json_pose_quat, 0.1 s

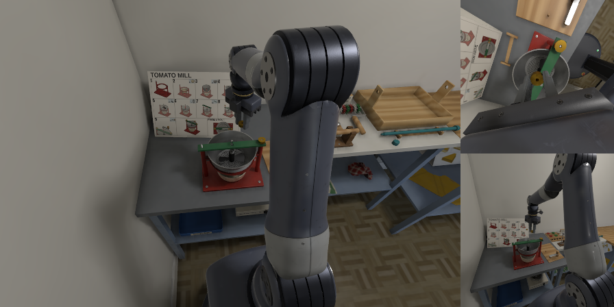R 542 -19 268, 0 -2 -100, -84 -55 1, 25. Base. Head -12 51. Camera 16 137 777, 62 -13 -78, -21 -98 0
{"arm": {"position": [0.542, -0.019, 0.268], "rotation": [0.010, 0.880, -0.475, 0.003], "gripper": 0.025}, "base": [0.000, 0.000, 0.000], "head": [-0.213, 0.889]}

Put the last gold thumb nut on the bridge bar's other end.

{"arm": {"position": [0.537, 0.034, 0.284], "rotation": [0.006, 0.939, -0.345, 0.003], "gripper": 0.000}, "head": [-0.211, 0.889]}
